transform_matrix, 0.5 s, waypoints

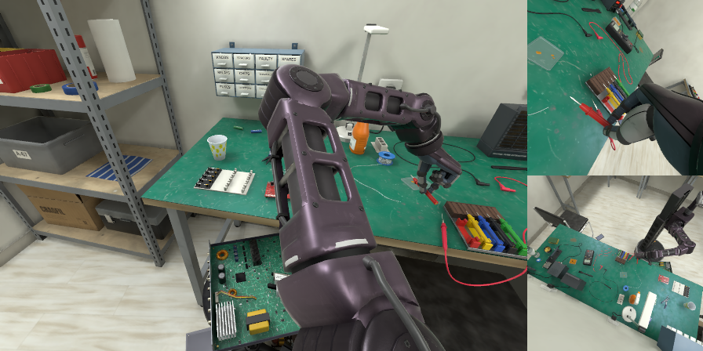R 31 -623 108, -5 10 -99, -85 -52 -1, 0, tips 13 31 105, 15 47 105, 6 38 53, -8 36 47, -18 35 43. Base. Head -54 36. Camera 82 -58 444, 49 -66 -57, -81 -59 -1
matrix: 0.517 -0.854 -0.052 0.031 -0.848 -0.519 0.103 -0.623 -0.115 -0.010 -0.993 0.108; gripper: 0.000; thumb: 0.013 0.031 0.105; index: 0.015 0.047 0.105; middle: 0.006 0.038 0.053; ring: -0.008 0.036 0.047; little: -0.018 0.035 0.043
base: 0.000 0.000 0.000
head: -0.937 0.624

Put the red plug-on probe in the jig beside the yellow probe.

matrix: 0.390 -0.920 -0.037 -0.066 -0.914 -0.392 0.108 -0.646 -0.114 -0.009 -0.993 0.060; thumb: 0.016 0.044 0.100; index: 0.016 0.035 0.101
